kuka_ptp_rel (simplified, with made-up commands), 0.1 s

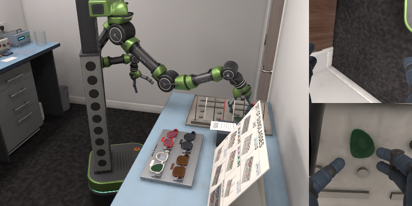R joints 36 45 70 14 -77 161, 649 -605 951, 0 1 -100, -96 27 0, 46, tips 0 -32 146, 12 31 146, -12 31 147. L joints -3 -47 143 0 -104 -12, 235 192 790, 51 -16 -84, -82 20 -53, 126, tips 0 75 145, 12 -74 147, -12 -74 147. Torso joints 560. Base. Camera 40 -1830 1652, 12 89 -44, 99 -14 -2

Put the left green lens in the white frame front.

R: PTP_REL {A1 0.04, A2 0.08, A3 -0.25, A4 0.04, A5 0.15, A6 -0.09}
R: GRIP(46.6)
